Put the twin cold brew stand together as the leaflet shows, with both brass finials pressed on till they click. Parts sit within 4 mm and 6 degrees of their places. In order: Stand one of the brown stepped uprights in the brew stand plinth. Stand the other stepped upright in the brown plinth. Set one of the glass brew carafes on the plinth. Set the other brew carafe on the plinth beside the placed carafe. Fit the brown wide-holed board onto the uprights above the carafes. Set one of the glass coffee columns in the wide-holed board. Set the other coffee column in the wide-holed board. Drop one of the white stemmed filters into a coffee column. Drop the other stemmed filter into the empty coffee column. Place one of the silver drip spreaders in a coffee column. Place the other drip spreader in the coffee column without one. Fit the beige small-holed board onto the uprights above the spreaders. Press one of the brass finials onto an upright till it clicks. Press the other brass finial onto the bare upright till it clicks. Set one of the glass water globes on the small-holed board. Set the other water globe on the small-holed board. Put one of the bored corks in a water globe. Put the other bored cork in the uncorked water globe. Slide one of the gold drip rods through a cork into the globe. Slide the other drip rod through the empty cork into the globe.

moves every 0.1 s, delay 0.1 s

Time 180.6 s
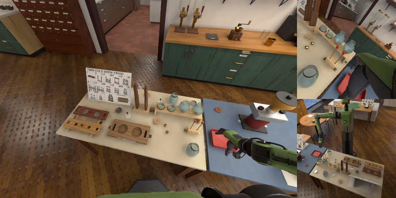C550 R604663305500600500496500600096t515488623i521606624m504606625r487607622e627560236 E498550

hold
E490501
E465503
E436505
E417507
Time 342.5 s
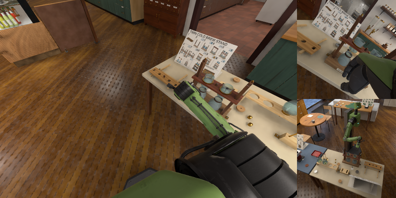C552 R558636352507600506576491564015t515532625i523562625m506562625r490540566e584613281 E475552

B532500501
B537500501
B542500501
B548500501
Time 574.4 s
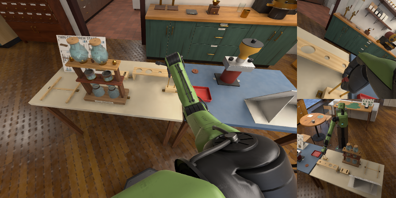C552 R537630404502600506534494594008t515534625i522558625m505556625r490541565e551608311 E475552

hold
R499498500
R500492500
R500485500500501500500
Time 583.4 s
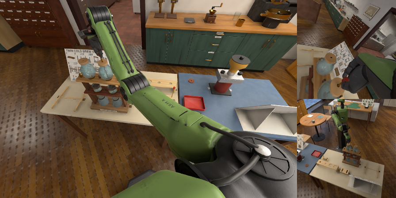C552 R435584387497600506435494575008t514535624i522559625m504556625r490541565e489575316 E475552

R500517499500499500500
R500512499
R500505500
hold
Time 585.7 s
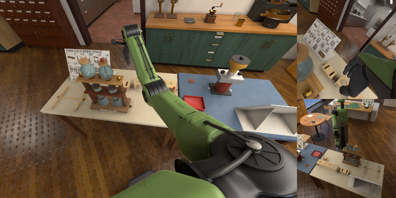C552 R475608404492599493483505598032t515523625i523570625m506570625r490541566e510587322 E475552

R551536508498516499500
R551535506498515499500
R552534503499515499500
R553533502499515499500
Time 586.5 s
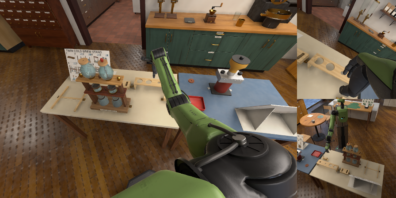C552 R516634406493600495524507597032t515523625i523570625m506570625r490541566e536603317 E475552

R556526494501513497500
R556525493502513496500
R553524491502511496500
R547522491502509496500
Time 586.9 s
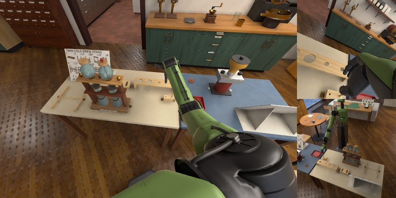C552 R539645404497600498542503591032t515523625i523570625m506570625r490541566e549608311 E475552

R534519493502506497500
R521516496
R510509498501501499500
hold
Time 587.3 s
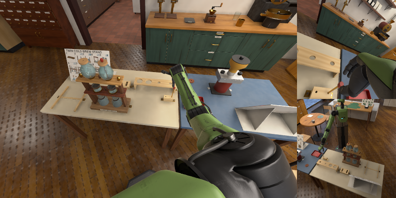C552 R549651402500600500547500588032t515523625i523570625m506570625r490541566e555610308 E475552

hold
hold
hold
R500509500502496499500
R499518500504492498500
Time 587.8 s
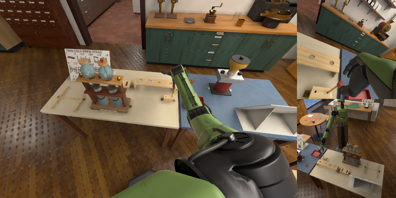C552 R550652402501600501546498589032t515523625i523570625m506570625r490541566e556610307 E475552

R499521499504492498500
R499516499503495499500
R499509499
R499503499500499500500
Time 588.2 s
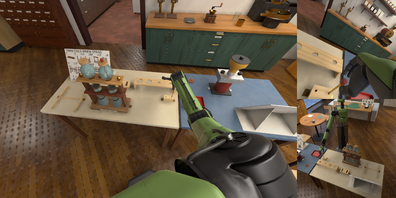C552 R549659402502600505538494592032t515523625i523570625m506570625r490541566e557613304 E475552

R500500500
R500500500
Rt501509500i498493500m498492500
Rt501512500i498492501m497491502
Ri498491501m498490501
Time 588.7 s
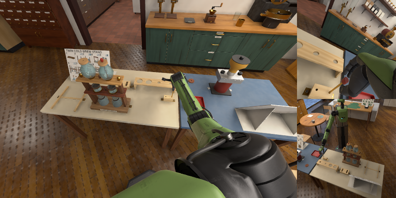C552 R550660402502600505538494592024t516527625i522567626m505566626r490541566e557613304 E475552

Ri499493499m500492499
hold
Rt500502499i500495498m500497499
Rt500504498i500494498m500497499
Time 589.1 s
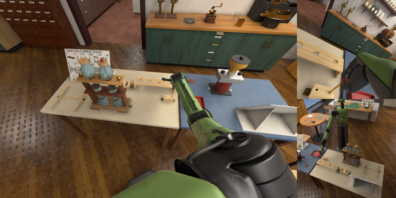C552 R550659402502600505538494592010t516533625i521560626m504557626r490541566e557613304 E475552

Rt500506497i499493498m500495499
Rt500508497i499493498m500495498
Rt500510497m500495498
Rt500512498i499494499
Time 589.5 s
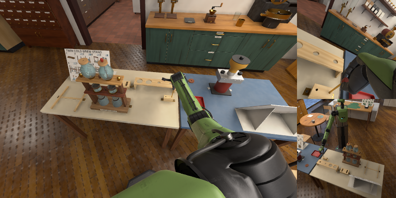C552 R549660402502600505538494592009t516533624i521558625m504555625r490541566e557613304 E475552

hold
hold
R500492500500501500500
R500485500500502500500
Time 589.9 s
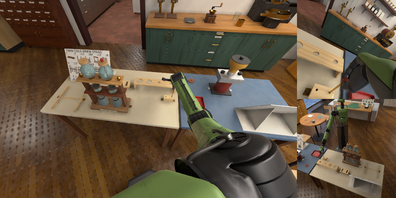C552 R549659402502600505538494592008t516534625i520559626m504555625r490541566e557613304 E475552

R500480500500503500500
R500480500500503500500
R500480500500502500500
R500480500500502500500
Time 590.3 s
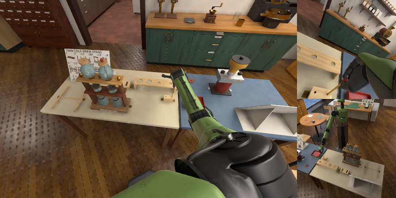C552 R549651402502600505542494591008t516534625i520559626m504555626r490541566e558611305 E475552

R500481499500502500500
R500482500500502500500
R500488500
R500495500499501500500
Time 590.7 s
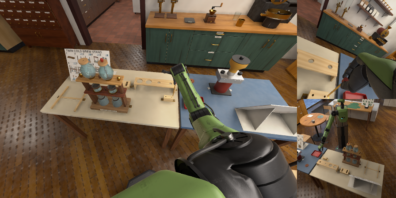C552 R549644402503600506544494589008t516534625i520559626m504555625r490541566e558610307 E475552

hold
R499500500500500500500
R499499500
R496489500
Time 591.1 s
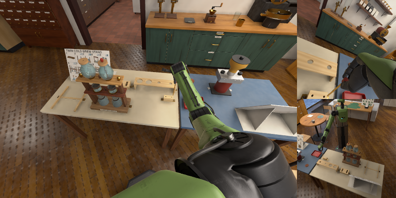C552 R549643402503600505545494589008t516534625i520559626m504555625r490541566e558610307 E475552

R490477502500500501500
R480464504499499502500
R472456504498497503500
R468453503498496503500
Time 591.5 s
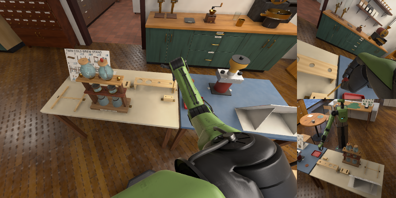C552 R543632403501600504544496590008t516534625i520559626m504555625r490541566e553606312 E475552

R468457502499495503500
R475466501499496502500
R483476500499497502500
R491488500
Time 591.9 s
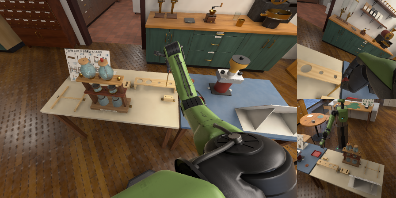C552 R532616403497600503538499592008t516534625i520559626m504555625r490541566e546601318 E475552

hold
R499500500
hold
hold
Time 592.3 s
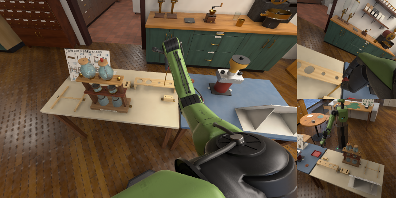C552 R530614403496600502538500593008t516534625i520559626m504555625r490541566e546601318 E475552

hold
B501500504
B502500517
B505500535
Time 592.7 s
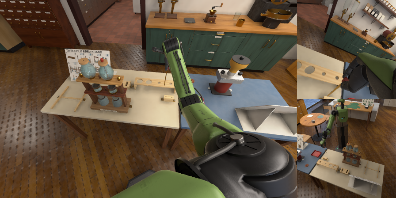C552 R530614403496600502538500593008t516534625i520559626m504555625r490541566e545601318 E475552

R498500500 B507500552
R497500501500499499500 B510501565
B511501572
R499500500 B511501572
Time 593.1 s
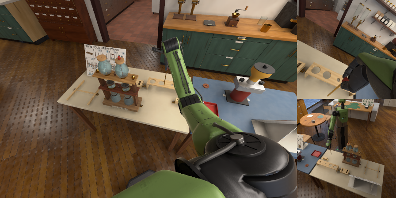C552 R530614403496600502537499593008t516534625i520559626m504555625r490541566e545601318 E475552

B510501567
B508501556
B506500540
R501499499 B504500521
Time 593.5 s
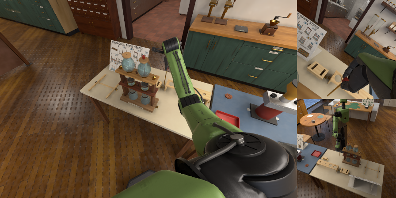C552 R530614403497600502537499593008t516534625i520559626m504555625r490541566e546601318 E475552

R502499499
R502499499
hold
hold
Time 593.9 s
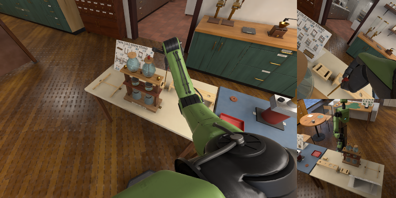C552 R530614403497600502537499593008t516534625i520559626m504555625r490541566e545601318 E475552

hold
hold
hold
R495491504500499501500
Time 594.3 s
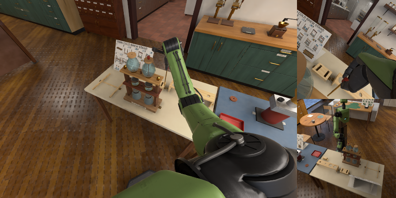C552 R530614403497600502537499593008t516534625i520559626m504555625r490541566e546601318 E475552

R490480510499497501500
R483468515499495502500
R478461517499493502500
R476454517499492502500
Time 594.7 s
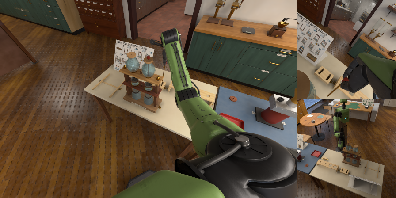C552 R523600410494600500529502596008t516534625i520559626m504555625r490541566e539592324 E475552

R475450515499491502500
R474448511500490502500
R472448508500489502500
R472448505501489501500
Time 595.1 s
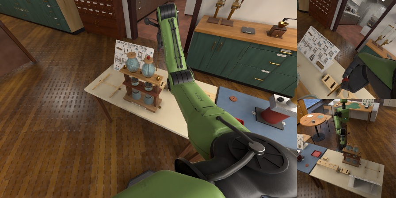C552 R512579414491600498515503599008t516534625i520559626m504555625r490541566e529574332 E475552

R471447502501488501500
R471448499502488500500
R469449496502487500500
R466452493503486499500
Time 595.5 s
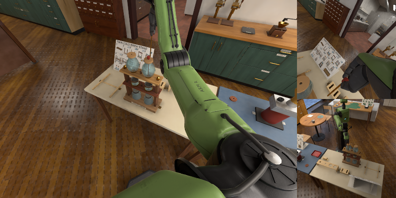C552 R501560414491600498499501600008t516534625i520559626m504555625r490541566e521556334 E475552

R463457491503486499500
R456470489504486498500
R452485489504486498500
R456499491504488498500
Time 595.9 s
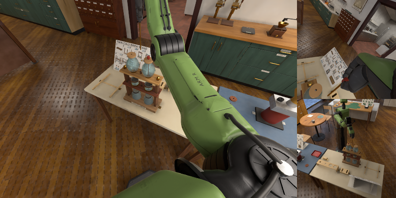C552 R484547409494600502478497598008t516534625i520559626m504555625r490541566e512546332 E475552

R467506493503492499500
R481512495502496500500
R490513497501498500500
R496509499
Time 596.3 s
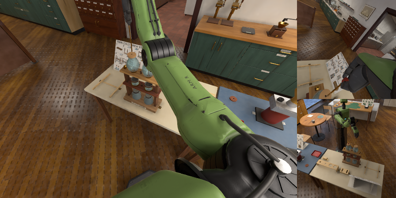C552 R474551407495600505470494595008t516534625i520559626m504555625r490541566e507551331 E475552

hold
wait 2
R499499499
hold
hold
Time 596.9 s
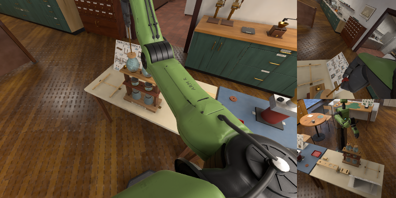C552 R474552407495600505470494595008t516534625i520559626m504555625r490541566e507551330 E475552

hold
hold
R500503501499500500500
R500506502499501500500
R500509501
